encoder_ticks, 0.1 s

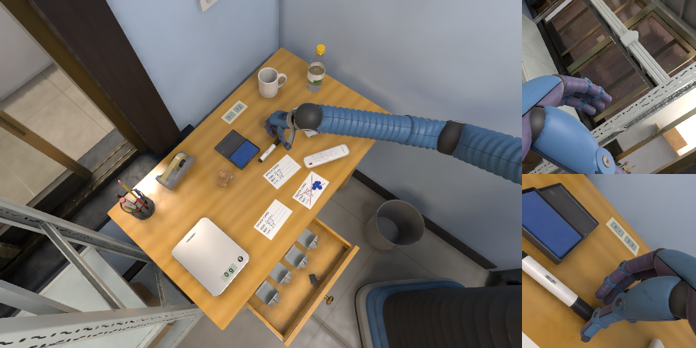R joints 5 44 10 93 20 -75 39, 629 -744 791, 0 0 -100, 71 -70 0, 36, tips 15 15 144, 23 66 142, 6 67 142, -10 67 137. L joints 18 15 -15 119 33 -34 91, 722 55 1136, 36 -92 17, -93 -36 4, 116, tips 15 27 139, 23 -111 142, 6 -111 142, -11 -111 137. Torso joints 439. Camera 698 -185 1788, 1 -38 -92, -100 8 -4
2106,2551,2165,3109,2280,1192,2497,36,15,15,144,23,66,142,6,67,142,-10,67,137,2249,2215,1882,3401,2423,1663,3081,116,15,27,139,23,-111,142,6,-111,142,-11,-111,137,439

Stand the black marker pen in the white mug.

2102,2545,2161,3100,2271,1212,2496,28,15,20,144,23,61,142,6,62,142,-10,62,137,2249,2215,1882,3401,2423,1663,3081,116,15,27,139,23,-111,142,6,-111,142,-11,-111,137,439
